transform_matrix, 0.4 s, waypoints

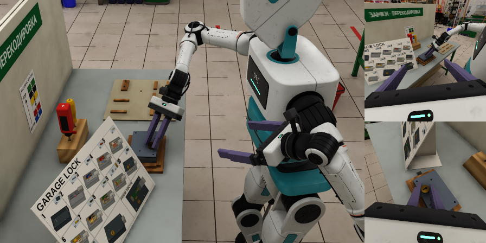R 495 -81 66, 48 45 -75, 68 -73 -1, 27. L 275 247 319, 53 -74 -41, -78 -62 13, 128. Base. Camera 573 1113 1043, -13 -80 -59, -99 16 0
right matrix: 0.552 0.685 0.475 0.495 0.514 -0.729 0.453 -0.081 0.656 -0.006 -0.754 0.066; gripper: 0.027
left matrix: 0.347 -0.775 0.527 0.275 -0.250 -0.619 -0.745 0.247 0.904 0.127 -0.409 0.319; gripper: 0.128
base: 0.000 0.000 0.000

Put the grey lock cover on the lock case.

right matrix: 0.551 0.684 0.478 0.495 0.514 -0.729 0.451 -0.082 0.657 -0.003 -0.754 0.061; gripper: 0.000
left matrix: 0.346 -0.776 0.528 0.274 -0.250 -0.618 -0.745 0.247 0.904 0.126 -0.408 0.319
